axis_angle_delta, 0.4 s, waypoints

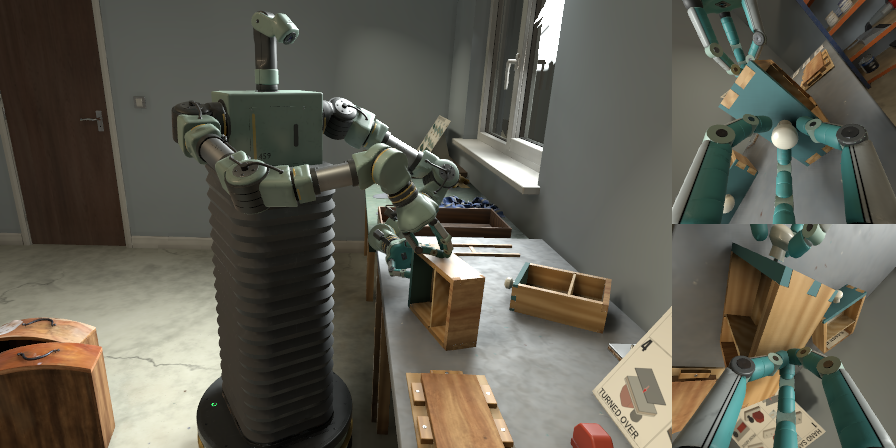R 583 188 990, 23 52 -82, 32 76 57, 0, tips 0 -1 144, 5 7 146, -5 7 146. L 476 215 902, 98 -22 0, -21 -93 -31, 32, tips 0 25 146, 21 -12 146, -21 -12 147. Base. Camera 1309 -467 1365, -84 45 -31, 47 88 1

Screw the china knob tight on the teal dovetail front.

right position: 0.0 0.1 -0.8; rotation: -0.83 0.56 -0.09 0.5; gripper: 3.7; thumb: 0.0 2.1 -1.5; index: -3.1 -2.1 -2.9; middle: 3.1 -2.2 -2.9
left position: 0.0 0.0 -0.1; rotation: -0.97 0.23 0.00 57.6; gripper: 3.6; thumb: 0.0 0.0 0.0; index: 0.1 -0.1 0.0; middle: -0.2 -0.1 0.0
base: 0.0 0.0 0.0
